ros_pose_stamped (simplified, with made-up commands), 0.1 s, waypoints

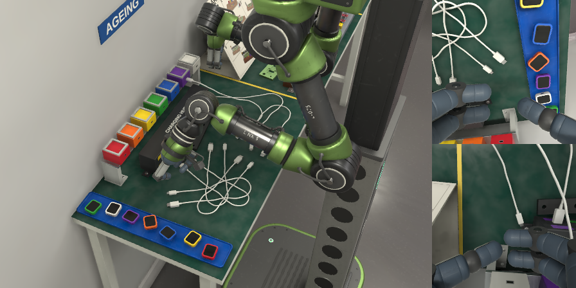R 444 -241 125, -2 1 -100, -20 98 1, 3, tips 0 -10 129, 12 9 130, -12 11 130. L 316 286 173, 19 -6 -98, 29 96 0, 25, tips 0 22 130, 12 -21 131, -12 -21 131. Base. Camera -217 1102 1292, 31 -62 -72, -90 -44 0
right_pose: {position: {x: 0.4443, y: -0.2406, z: 0.1254}, orientation: {x: 0.100, y: -0.995, z: -0.004, w: 0.012}}
right_gripper: {position: 0.0028}
right_thumb: {thumb_x: 0.0000, thumb_y: -0.0103, thumb_z: 0.1291}
right_index: {index_x: 0.0115, index_y: 0.0087, index_z: 0.1300}
right_middle: {middle_x: -0.0115, middle_y: 0.0105, middle_z: 0.1303}
left_pose: {position: {x: 0.3159, y: 0.2858, z: 0.1728}, orientation: {x: 0.148, y: 0.984, z: -0.015, w: 0.098}}
left_gripper: {position: 0.0250}
left_thumb: {thumb_x: 0.0000, thumb_y: 0.0216, thumb_z: 0.1297}
left_index: {index_x: 0.0115, index_y: -0.0205, index_z: 0.1309}
left_middle: {middle_x: -0.0115, middle_y: -0.0205, middle_z: 0.1309}
base: {forward: 0.0000, left: 0.0000, turn_left: 0.000}

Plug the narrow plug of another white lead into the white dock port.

right_pose: {position: {x: 0.3486, y: -0.2776, z: 0.1016}, orientation: {x: 0.239, y: -0.971, z: 0.016, w: 0.001}}
right_gripper: {position: 0.0168}
right_thumb: {thumb_x: 0.0000, thumb_y: -0.0172, thumb_z: 0.1289}
right_index: {index_x: 0.0115, index_y: 0.0166, index_z: 0.1302}
right_middle: {middle_x: -0.0115, middle_y: 0.0168, middle_z: 0.1302}
left_pose: {position: {x: 0.3145, y: 0.2858, z: 0.1734}, orientation: {x: 0.143, y: 0.984, z: -0.018, w: 0.102}}
left_gripper: {position: 0.0253}
left_thumb: {thumb_x: 0.0000, thumb_y: 0.0218, thumb_z: 0.1298}
left_index: {index_x: 0.0115, index_y: -0.0206, index_z: 0.1311}
left_middle: {middle_x: -0.0115, middle_y: -0.0206, middle_z: 0.1311}
base: {forward: 0.0007, left: 0.0000, turn_left: 0.001}
